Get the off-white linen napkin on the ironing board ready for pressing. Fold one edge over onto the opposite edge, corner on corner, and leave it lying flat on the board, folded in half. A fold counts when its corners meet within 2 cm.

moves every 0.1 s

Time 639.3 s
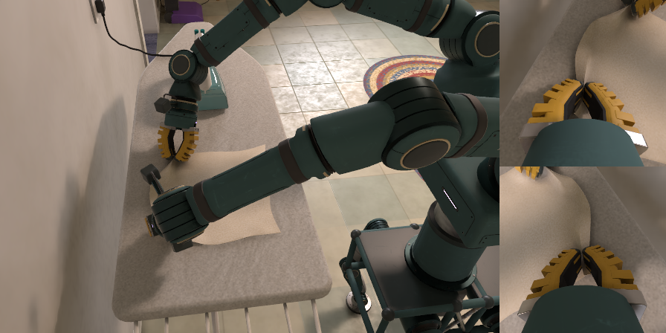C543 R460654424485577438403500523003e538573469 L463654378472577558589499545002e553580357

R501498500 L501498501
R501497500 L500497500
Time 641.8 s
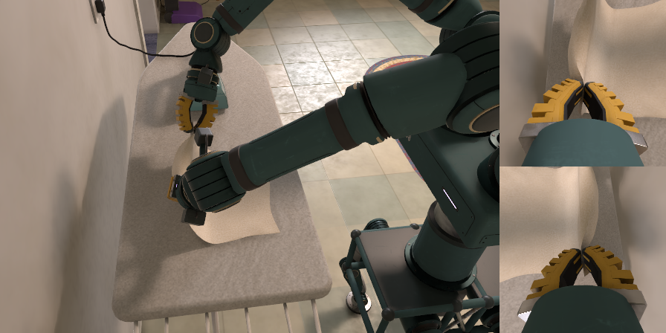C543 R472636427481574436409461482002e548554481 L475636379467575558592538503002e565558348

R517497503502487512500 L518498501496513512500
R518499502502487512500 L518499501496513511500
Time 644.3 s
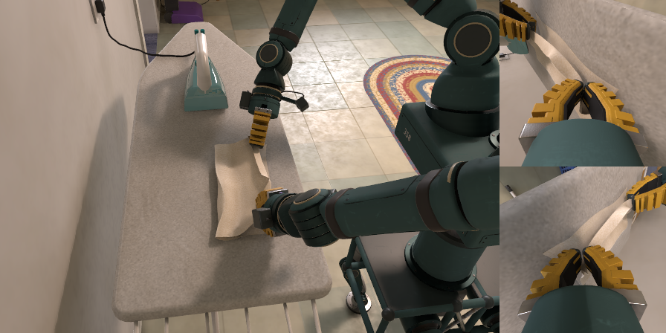C543 R505650433481567428499426432012e557562515 L510650382464567565516573434006e584563319

R500496501 L500496499
R501495502 L501495498
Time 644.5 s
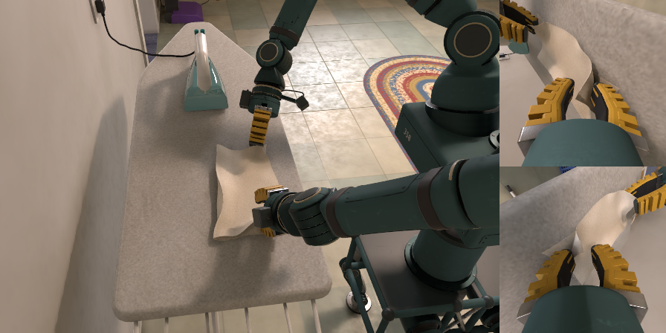C543 R505649433481567428499426432028e557561515 L510650382464567565516573434028e584562319

R502492507 L504492494
R503488512 L506488489
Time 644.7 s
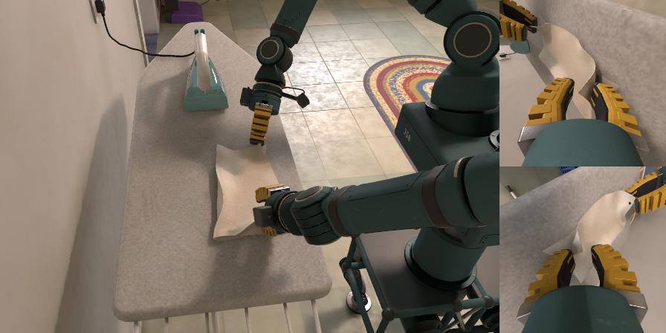C543 R505648433481567428499426432028e559560516 L510648381464567565516573434028e586561319

R506481520 L510481482
R508474528 L514474475
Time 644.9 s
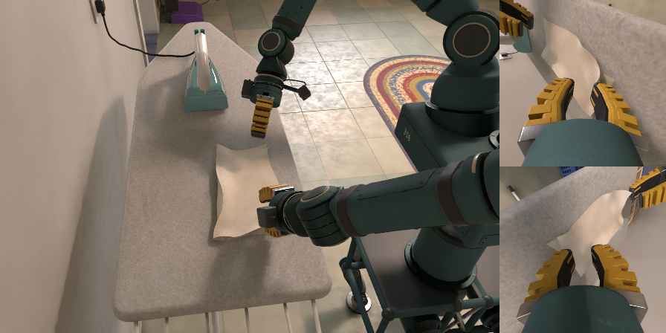C543 R506644438480567428499427432028e563556518 L512644377464567565516573434028e590557318

R509469533 L517469470
R510467535 L517467468
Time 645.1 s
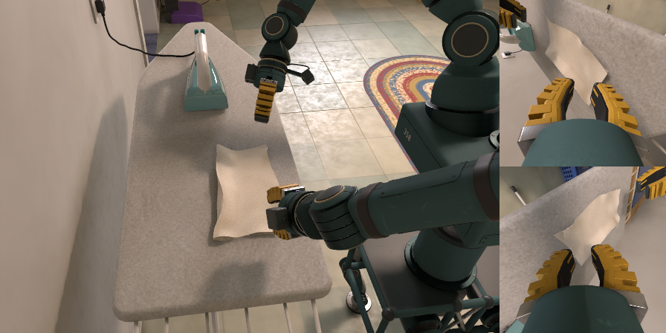C543 R508637445480567428499427432028e570550520 L516637370464567565516573433028e597552317

R509473529 L514472473
R506480522 L510480480
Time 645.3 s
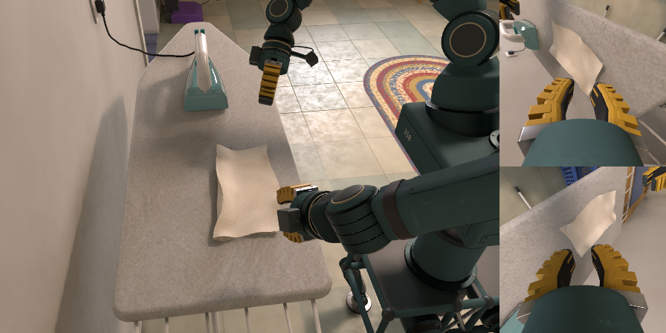C543 R510632451480567428499427432028e577545521 L519632365464567565516573433028e603547318

R502489512500500499500 L505490489
hold
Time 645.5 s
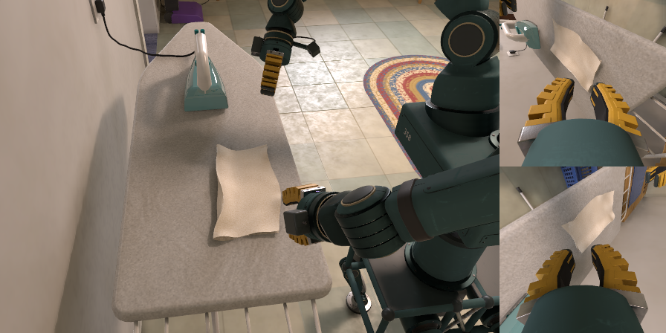C543 R511628455480567428499427432028e580543521 L521628361464567565516573434028e606545318

hold
hold
